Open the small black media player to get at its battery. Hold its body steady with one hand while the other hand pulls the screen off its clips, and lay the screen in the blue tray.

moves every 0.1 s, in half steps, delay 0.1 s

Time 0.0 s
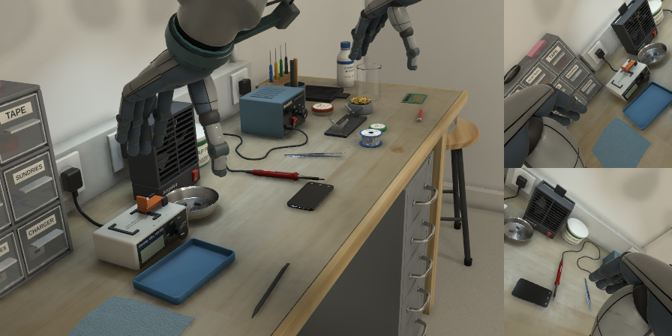C524 R554562506500600500427500568093t515490622i521603619m504605623r487605619l472601598e656504468 L479562407499600500573501431093t515510622i521397619m504395623r487394619l472398598e575489370

hold
Rm500499500
Ri498500500m500485501r500493502l500498501
Ri496500500m500461494r500464501l501481507
Ri495500500m501443477r501442485l504457503
Rm502450466r503440464l509440482
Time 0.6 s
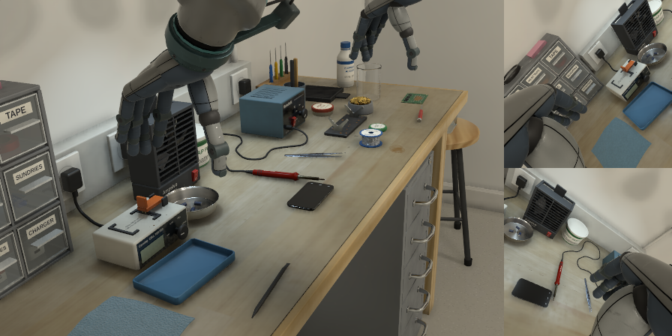C524 R554562506500600500427500568085t515490622i518603619m504577621r487582623l472590604e656504468 L479562407499600500573501431093t515510622i521397619m504395623r487394619l472398598e575489370

Rm502472471r504463462l509453467
Rm501490484r503485473
Rm501497494l502495488
Rr500499495l501499498
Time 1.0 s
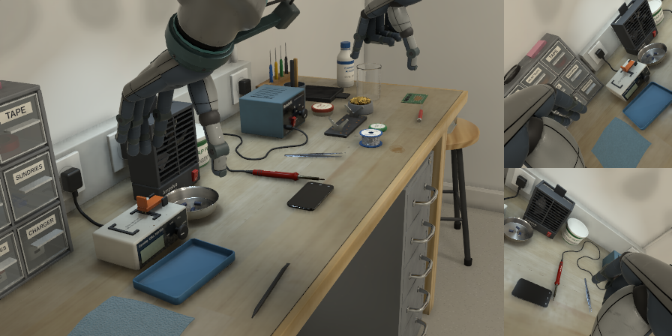C524 R554562506500600500427500568065t515490622i516603619m506537588r491532582l481534575e656504468 L479562407499600500573501431093t515510622i521397619m504395623r487394619l472398598e575489370

Rl501499498 Lm500501500
Rr500499498 Li498500500m500515501r500508502l500502501
Rl501499497 Li496500500m500539494r500536501l501519507
Rr500500499l501500498 Li495500500m501557477r501558485l504543503
Lm502550466r503560464l508560482
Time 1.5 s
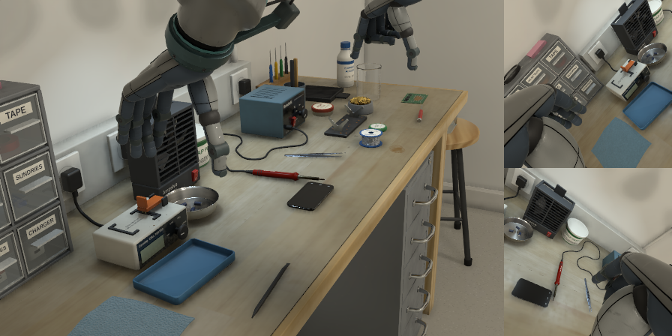C524 R554562506500600500427500568065t515490622i516603619m507536587r491531579l481532572e656504468 L479562407499600500573501431090t515510622i519397619m504413623r487407622l472404601e575489370

Lm502528471r504537462l509547467
Lr503515473
Lm501503494l503506488
Lr500501495l501501498
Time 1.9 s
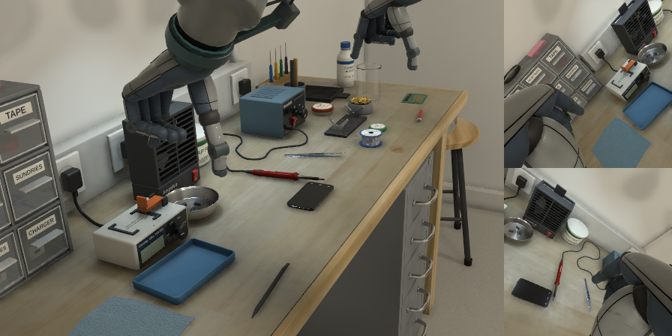C524 R554562506500600500427500568065t515490622i516603619m507536587r491531578l481532571e656504468 L479562407499600500573501431065t515510622i516397619m506462589r491468584l480466577e575489370

R500506500 L500506500m500501499l501501498
R500518500e500518500 L500518500e500518500
R500534500e500536500 L500534500r500500498e500536500
R500546500e500544500 L500546500l501500498e500544500
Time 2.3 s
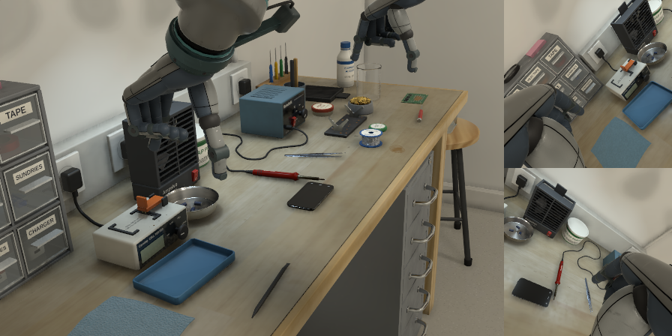C524 R554564506500600500427500568065t515490622i516603619m507536587r491531578l481532571e656506468 L479563406499600501573501431065t515510622i516397619m506464587r491468579l481467573e575491370

R500550502e500542502 L500550500e498542500
R500546500e500542502 L500546500e498540500
R500542500e500540500 L500542500e498540500
R500538500e500538500 L500538500e500540500
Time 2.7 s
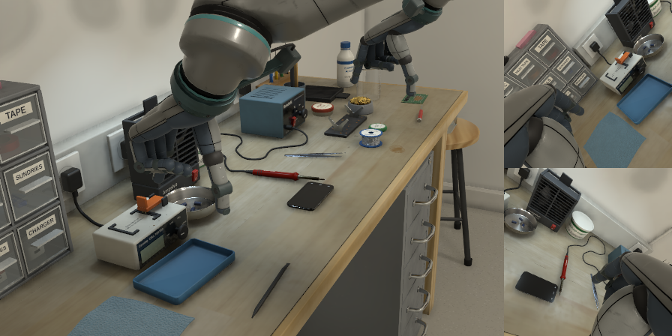C524 R554575506500600500427500568065t515490622i516603619m507536587r491531578l481532571e656515468 L479574406499600500573501431065t515510622i516397619m506464587r491468578l481468571e574500370

R500536500e500538500 L500536500e502540500
R500526500e500538498 L500526500e504540500
hold
hold
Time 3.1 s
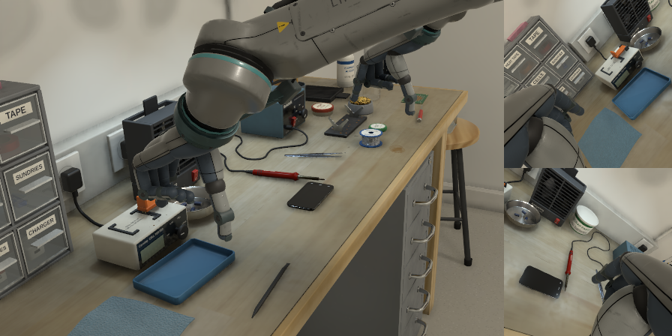C524 R554582506500600500427500568065t515490622i516603619m507536587r491531578l481533571e656524468 L479582407499600500573501431065t515510622i516397619m506464587r491468578l481468571e575509370

hold
hold
hold
hold
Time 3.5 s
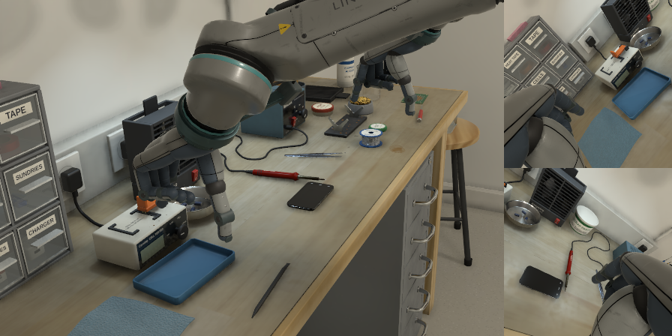C524 R554582506500600500427500568065t515490622i516603619m507536587r491531578l481532571e656524468 L479582406499600500573501431065t515510622i516397619m506464587r491468578l481468571e575509370

R498500504502502502500
R490498515503504506500
R481494530507506511500
R471490543510508517500
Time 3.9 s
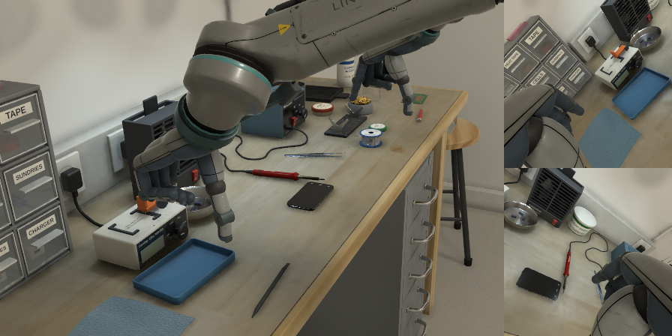C524 R553582508498600501428497569065t515490622i516603619m507536587r491531578l481532571e656525468 L479582406499600501573501431065t515510622i516397619m506464587r491468578l481468571e575509370

R462486554516508524500
R454482562517508530500
R447478563517506534500
R443476563516502536500
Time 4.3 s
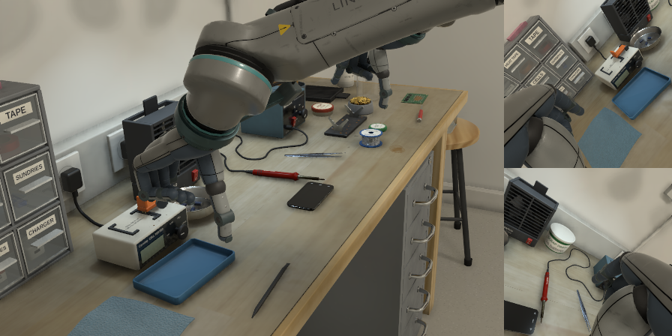C524 R544579519481598512434479572065t515490622i516603619m507536587r491531578l481533571e652526470 L479582406499600500573501431065t515510622i516397619m506464587r491468578l481468571e575509370

R442474556516496540500e472516515
R441478546512490539500e470518515
R440486532507482535500e468522517
R442498518503476530500e466524519
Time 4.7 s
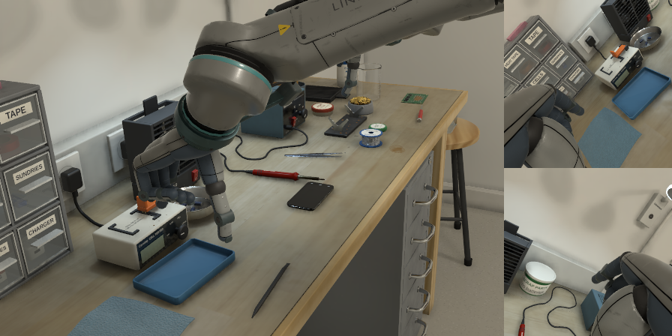C524 R530573532455587521442454567065t515490622i516603619m507536587r491531578l481533571e646529473 L479582407499600500573501431065t515510622i516397619m506464587r491468578l481468571e575509370

R449514505498470524500e468528519
R460530494490466517500e472534521
R479548490483466508500e477540524
R495566487474468499500e481542524
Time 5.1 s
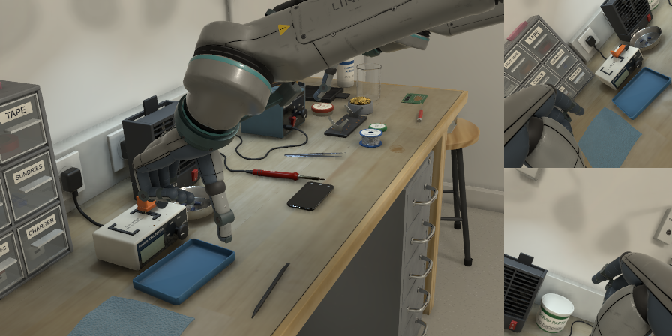C524 R519575533437577508438444556065t515490622i516603619m507536587r491531578l481533571e638535477 L479582406499600500573501431065t515510622i516397619m506464587r491468578l481468571e575509370

R511576487469474491500e484540520
R523584488467476485500e486540519
R533586487468480479500e486536517
R539582490470484475500e489532513
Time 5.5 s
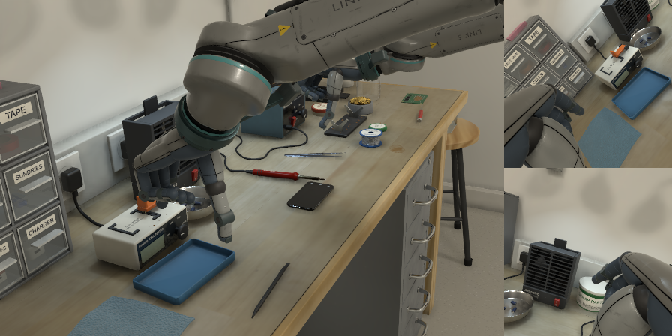C524 R520592529443579478424460551065t515490622i516603619m507536587r491531578l481533571e634544481 L479582406499600500573501431065t515510622i516397619m506464587r491468578l481468571e575510370

R543578492475488471500e489530511
R543570494477492472500e491526509
R539558494480496476500e493520507
R533542495486496480500e496514504
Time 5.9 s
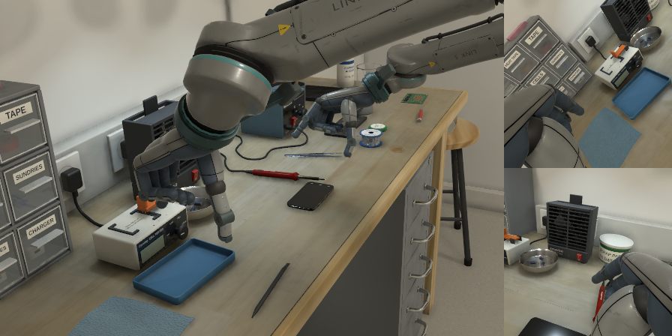C524 R530609527462582457414486549065t515490622i516603619m507536587r491531578l481533571e632550484 L479582407499600500573501431065t515510622i516397619m506464587r491468578l481468571e575509370

R522528498491498485500e496512504
R512516499495500491500
hold
hold
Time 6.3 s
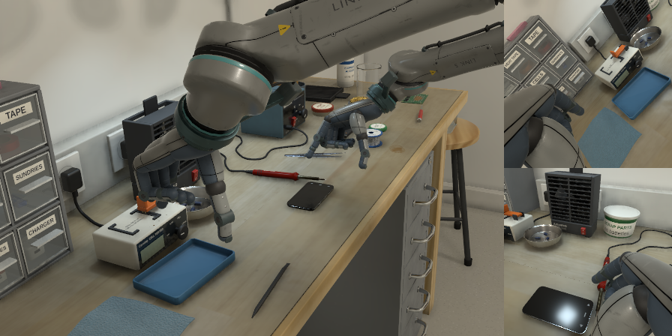C524 R535616526472582449412500548065t515490622i516603619m507536587r491531578l481533571e631553485 L479582407499600500573501431065t515510622i516397619m506464587r491468578l481468571e575510370

Rt500501500i500499500 L502500504t500499500i500501500
Rt500512500i499489503 L508506517502498498500t500488500i499511503
Rt500512500i499490503 L508508521t500488500
R500502500t500511500 L505504511500498500500t500489500
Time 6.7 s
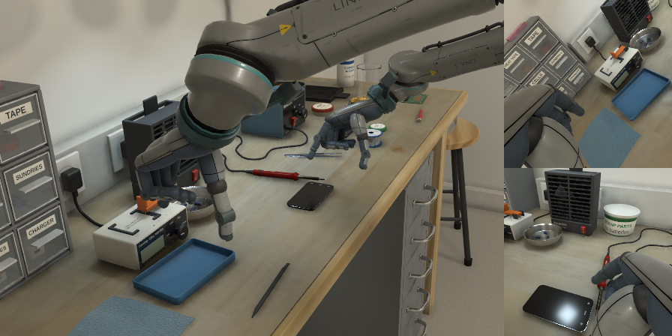C524 R535616526472582449412500548060t515493622i516600620m507536587r491531578l481533571e631553485 L480582408500600501573501432060t515507622i516400620m506464587r491468578l481468571e575510370

Rt500512500i500490502 Lt500492496i500506498
R500500500t500511500i500489502 Lt500496497
Rt501512500i501487502m500499498r500499498l501500499 Lt500498497i500505494
Rt500499500i500496501m499500500r500500499l501500500 Lt500498497i500503497
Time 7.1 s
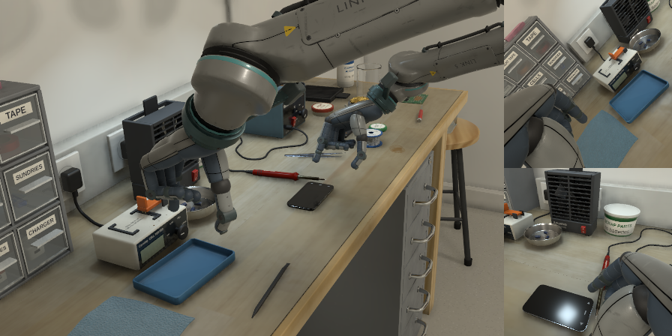C524 R536616526472582449412500548037t515509622i515586623m507536587r491531578l481533571e631553485 L480583409500600501574501432041t515494619i515411620m506464587r491468578l481468571e576510371

Rt500497500 Lt501489501i501511500m500501498r500501498l501500499
Rt499497500m500500501 Lt500500499i500500499m500500499r500501500l501500500
Rt500502500 Lt499501497m500499500
Rt501517498i501485500m500499498r500499498l501500499 Lm500499501
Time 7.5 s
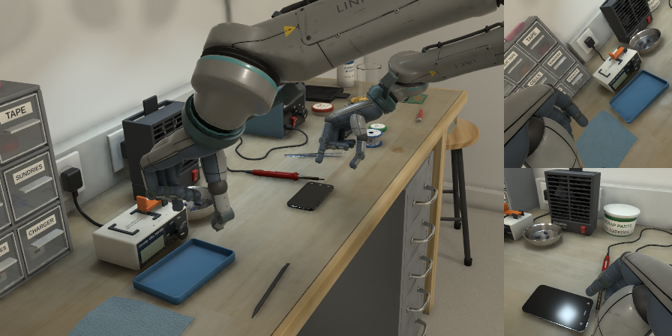C524 R535616526472582449412500548034t515510622i515582623m506536587r491531578l482532570e631553485 L480583409500600501574501432032t516488619i516418618m506464586r491469577l481468570e576510371

Rt503535491i504464494m500498496r500499496l501499496 Lt500501498
Rt500507499i500495500m500500499r500500499l501500500
Rt499487502i498516500m500501502r500501502l500500502
Rt498479504i497524502
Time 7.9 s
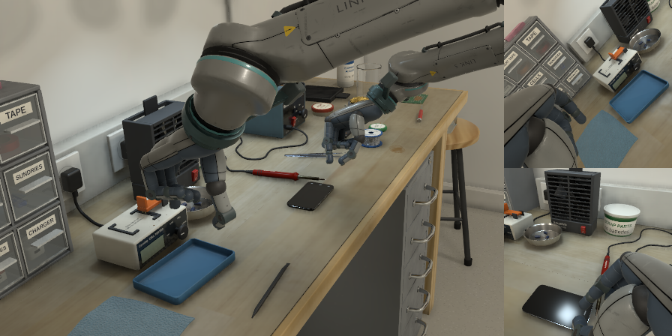C524 R535616526472582449412500548000t517534618i518558621m506535584r491531576l482532568e631553485 L480583409500600501574501432038t515491615i515413616m506463587r491469578l482468570e576510371

Rr500500501
hold
Rt500498500 L500502502
L503506508498502498500
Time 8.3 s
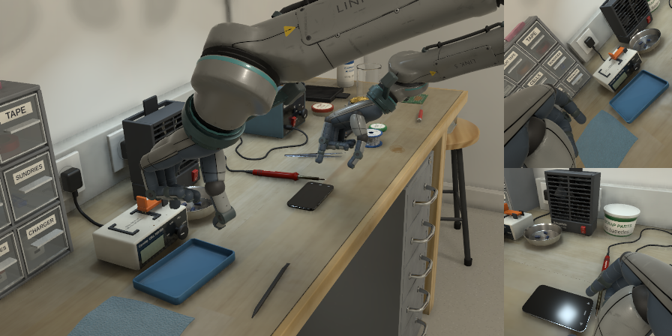C524 R535616526472582449412500548030t515514622i515582623m506536587r491531578l482532570e631553485 L480583409500600501574501432038t515491615i515413616m506463587r491469578l482468570e576510371

L508514517495502493500e491502505
L515524528491502491500e489504509
L520532540489502491500e485506513
L527538549485502488500e480508516
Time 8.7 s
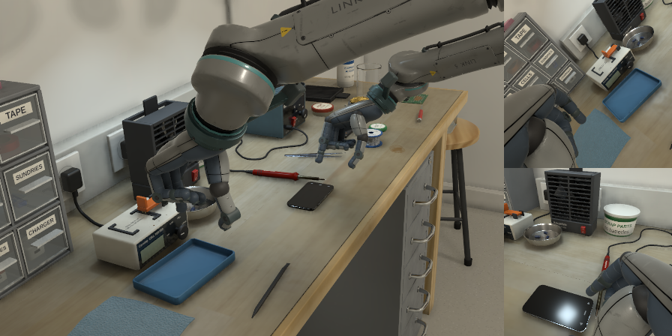C524 R535616526472582450412500548031t515513622i515582623m506536587r492531578l482532570e631553485 L482586413504600497573495431038t515491615i515413616m506463587r491469578l482468570e574511372

L532544558481502486500e476510518
L538550564479502488500e472514521
L539550570481502490500e472516523
L545548575483500492500e471518525
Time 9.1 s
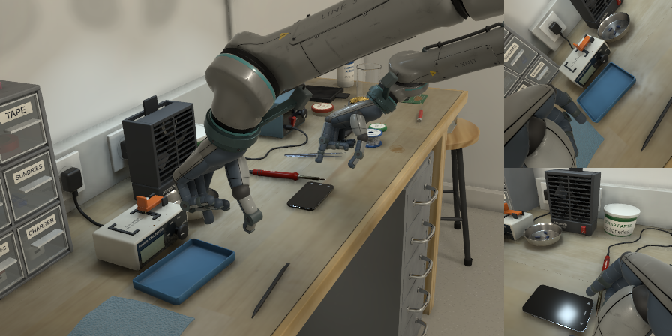C524 R535616526472582450412500548031t515513622i515582623m506536587r492531578l482532570e631553485 L490595425513598483570479432038t515491615i515413616m506463587r491469578l482468570e569513376

L548548581484500496500e469520525
L549542587488498501500e469522525
L551538594493496505500e467524525
L551530596499494508500e470524523
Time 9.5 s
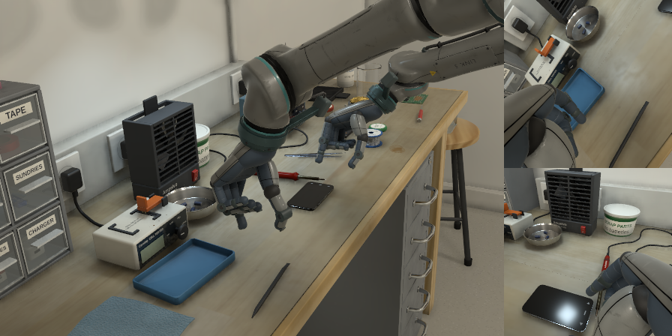C524 R535616526472582450412500548031t515513622i515582623m506536587r492531578l482532570e631553485 L500606442517594471570468436038t515491615i515413616m506463587r491469578l482468570e563518382

L552520600507492509500e472526523
L550510604515490510500e472526521
L546500599519488508500e474526519
L542490597523486506500e476526518
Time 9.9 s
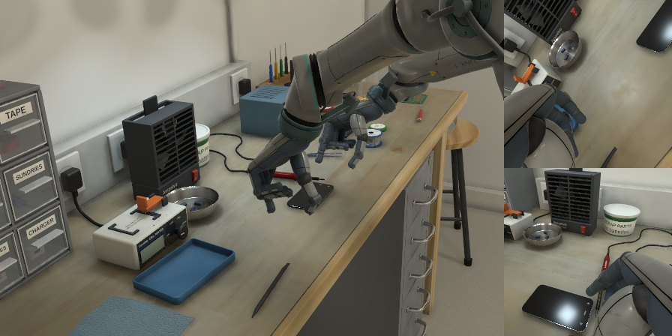C524 R535616526472582450412500548031t515513622i515582623m506536587r492531578l482532570e631553485 L511610464512596475575475439038t515491615i515413616m506463587r491469578l482468570e556524388

L539482590528486505500e478524516
L534476584530486503500e481522512
L527472573530486501500e483520510
L522470565528486499500e485518509
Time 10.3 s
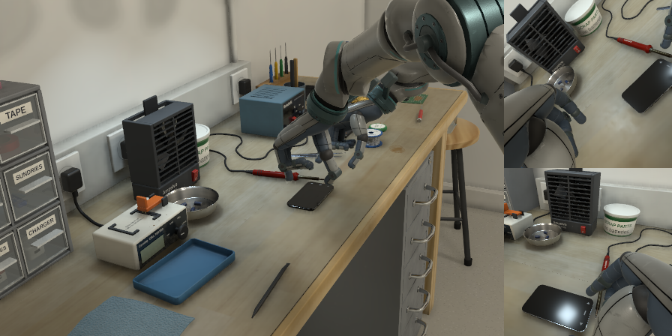C524 R535616526472582449412500548031t515513622i515582623m506536587r492531578l482532570e631553485 L519607485509599495582489443038t515491615i515413616m506463587r491469578l482468570e551529392

L515472552526488499500e489514507
L510478539520490498500e491512505
L507482527514492497500e494508503
L503490514510494499500e496504502
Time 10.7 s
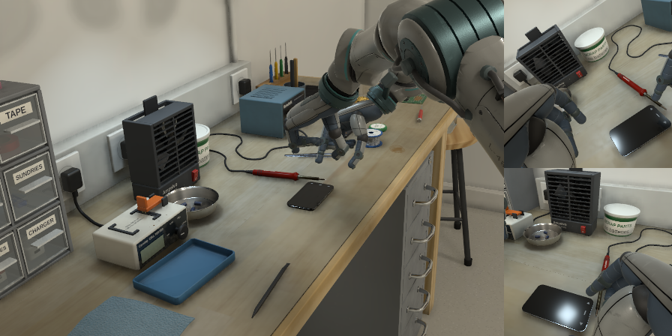C524 R535616526472582449412500548031t515513622i515582623m506536587r492531578l482532570e631553485 L523601498510599514587498450038t515491615i515413616m506463587r491469578l482468570e549533394

L499496506
hold
hold
hold
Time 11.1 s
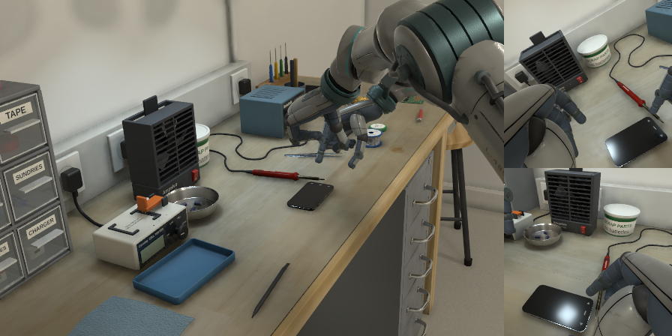C524 R535616526472582449412500548031t515513622i515582623m506536587r492531578l482532570e631553485 L523600500510598519588500452038t515491615i515413616m506463587r491469578l482468570e548534394

R502506498 L507532511
R502512496 L512562521
R504516496 L514576525e503544532
R505516494 L514572525500502500500e493550529
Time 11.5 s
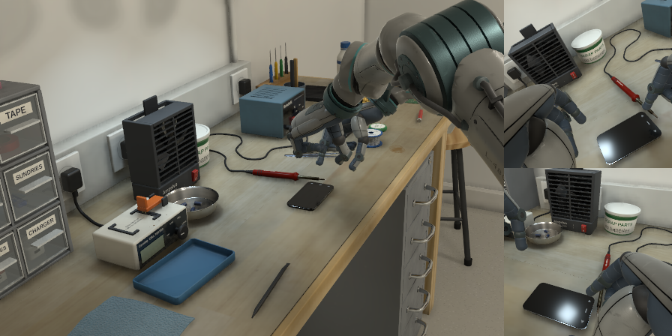C524 R536618526472582450412500548031t515513622i515582623m506536587r492531578l482532570e632553485 L525608503510598518588500452038t515491615i515413616m506463587r491469578l482468570e549537397

R503510494502498500500 L510556519e494542523
R502506498 L507538513e494532516
R502504498500500500500 L505520507
hold
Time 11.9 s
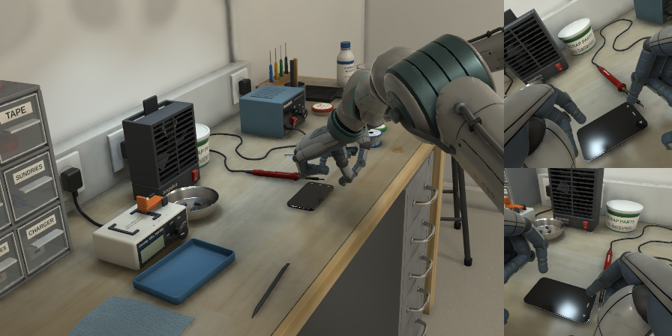C524 R537620525473582450412499547031t515513622i515582623m506536587r492531578l482532570e633554485 L527620506510598518587500451038t515491615i515413616m506463587r491469578l482468570e548546402

hold
hold
R482504500 L488510515
R466510501 L479520532
R460516502 L476528536
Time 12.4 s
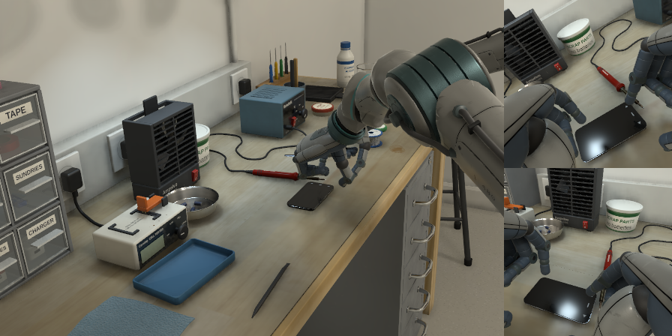C524 R535620525472582450412500548031t515513622i515582623m506536587r492531578l482532570e631554485 L526620508510598518587500452038t515491615i515413616m506463587r491469578l482468570e548549403

R464518502 L479530530
R474518501500502500500 L486528521
R482518500 L491528513
R490518499 L493524507
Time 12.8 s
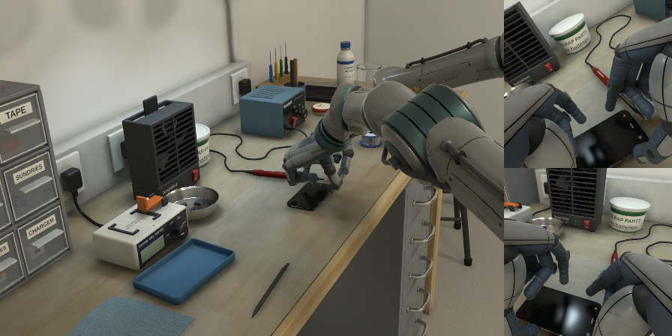C524 R528624525473582450412500548031t515513622i515582623m506536587r492531578l482532570e624559485 L522627514510598518587500451038t515491615i515413616m506463587r491469578l482468570e549562408

R496514500502500502500 L498518504500500498500
R500508500 L500508500
hold
hold
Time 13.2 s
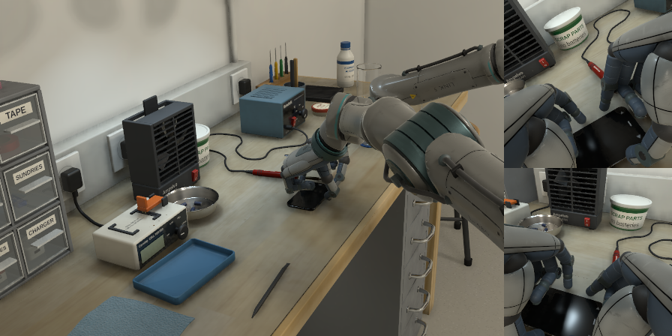C524 R526627525472582450412499548031t515513622i515582623m506536587r492531578l482532570e623562485 L521631515511598518587499451038t515491615i515413616m506463587r491469578l482468570e550567409

hold
hold
R500502500 L500502500
R500504500
L500502500
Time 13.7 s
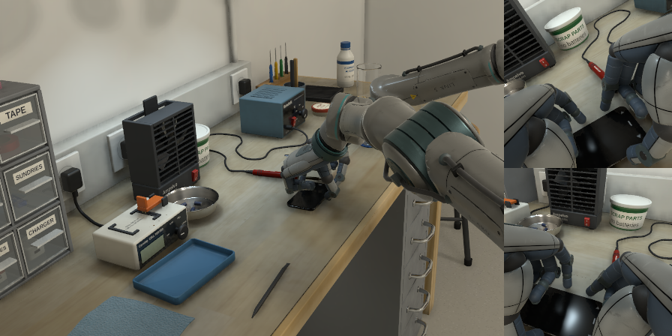C524 R526627525472582450412499548031t515513622i515582623m506536587r492531578l482532570e623562485 L521631515511598518587499451038t515491615i515413616m506463587r491469578l482468570e550567409

R500502500 L500504500
R500502500
hold
hold
hold
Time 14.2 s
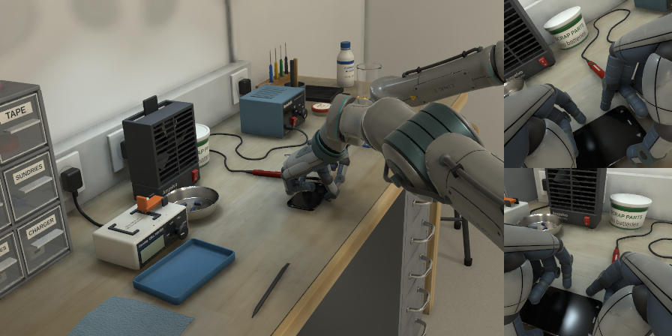C524 R526628525472582450412499548031t515513622i515582623m506536587r492531578l482532570e622562485 L521631515511598518587499451038t515491615i515413616m506463587r491469578l482468570e550567409

R500502500
R500504500 L500502500
R500504500 L500504500
R500504500 L500504500
Rt500503500
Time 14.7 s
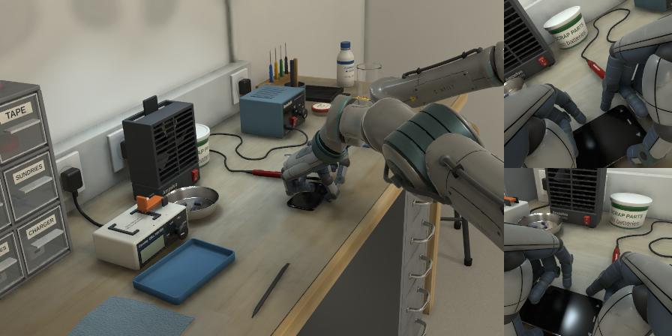C524 R526628525472582450412499548031t515513622i515582623m506536587r492531578l482532570e622562485 L521632515511598518587499451038t515491615i515413616m506463587r491469578l482468570e550567409

Rt500509499i500494500m500499498r500499497l501500499 Lt499500500
Rm500498496r500499496l501500497
Rt500507499r500499496
Rt500507499i500494500m500499496r500499496l501500497 Lt499498496i500503496
R500504500m500499496r500499496l501500497 L500504502t499497500i500503500r500500499
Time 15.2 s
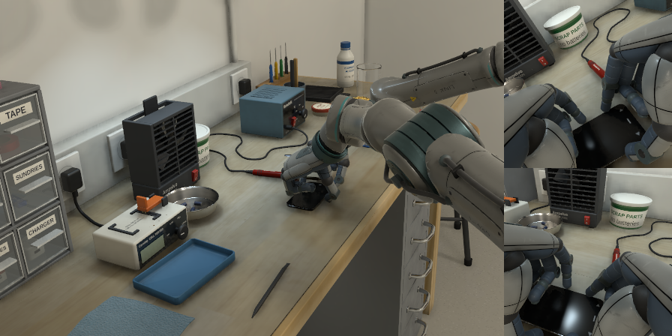C524 R526628525471582450412499548027t516516622i515581623m506535584r492531575l482532568e622562485 L521632515511598518587499451038t515491615i515413616m506463587r491469578l482468570e550567409

Ri500493500r500499496l501500497 L502504502t501492499i501508499m500501497r500500497l501500498
Rt499507499i500494500m500499497 L502506500t501488498i501513498m500502496r500501496l502501496
Rr500500498 L500508500t501487497i501515497m500502496r500501496
Ri500494500 Lm500502496r500501496l502501496
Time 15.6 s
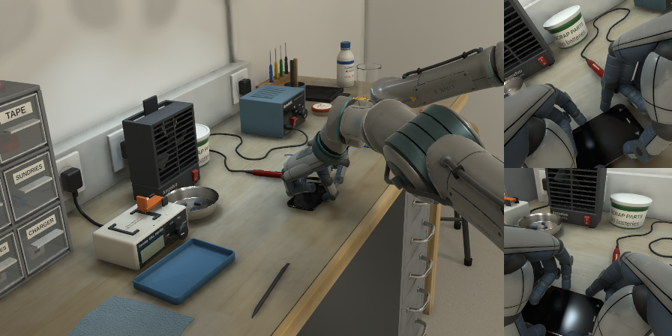C524 R526628525471582450412499548025t516517622i515580623m506534580r492530572l482531564e622562485 L522632515511598518587499451029t516486613i515418614m506464584r491469576l482468568e550568409

Rt499506499l501500501 L502506500500500500500t500493499i502509498m500502496r500501496l501501496
Rt499506499i500494500 Lt499498500i501503500m500501496r500501496l501501496
Rt499508499i500493500m500500499r500500498l501500500 Lt499499500i501502500m500501496r500501496l501500498
Rt500509499i501491500m500500498r500500497l501500499 L500506502r500500497l500499500
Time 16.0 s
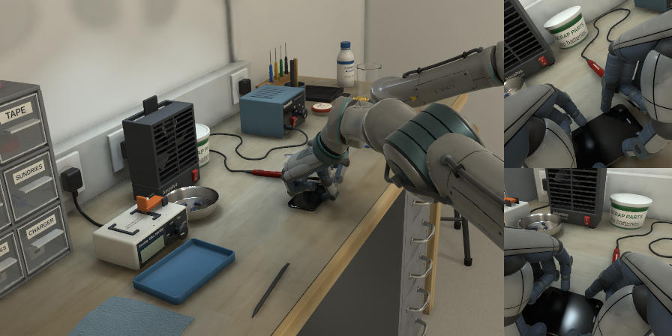C524 R526628525471582450412499548022t516519621i515578623m506533579r492530571l483531564e622562485 L522632515510598518587500451027t516485612i516419613m506467579r492471572l483470563e550567409

Rt500510498i501491499m500500497l501500498 Li500504499m500500499
Rt500511498i501492499r500500496l501500498 Lm500499501l500499502
Rt500512497i500492499m501500497l501500498
Rt500513497i500490499r499500496l501500498 Lt500498499r500500499
